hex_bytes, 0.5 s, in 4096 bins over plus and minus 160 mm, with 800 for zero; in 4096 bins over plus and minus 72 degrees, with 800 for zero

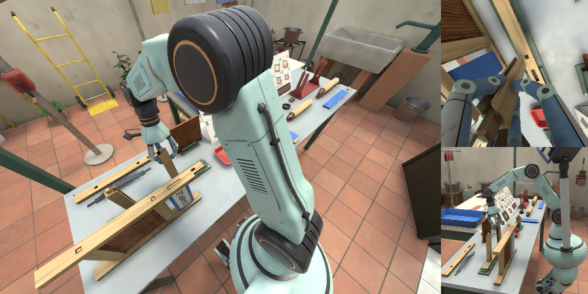R -218 487 330, 8 96 -27, 32 23 92, 17, tips 0 -22 145, 4 1 145, -21 12 145. Base. Head -41 52. Camera 1520, 0 79 62, 100 0 0

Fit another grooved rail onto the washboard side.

81383C8C079E850796FC0800800800800800800800800800800800800800800
